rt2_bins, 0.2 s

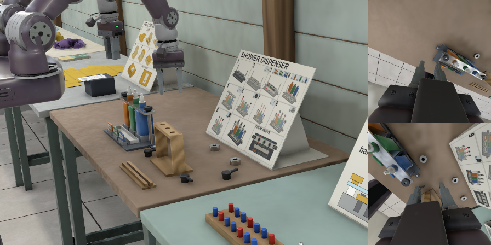R 481 -64 184, 0 1 -100, 92 -40 0, 48. L 405 293 252, 1 0 -100, 31 -95 0, 28. Base. Camera -170 -1814 615, 35 89 -28, 92 -38 -7

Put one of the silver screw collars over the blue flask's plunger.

0 147 96 121 127 128 146 126 128 128 128 128 128 128 180 128 128 128
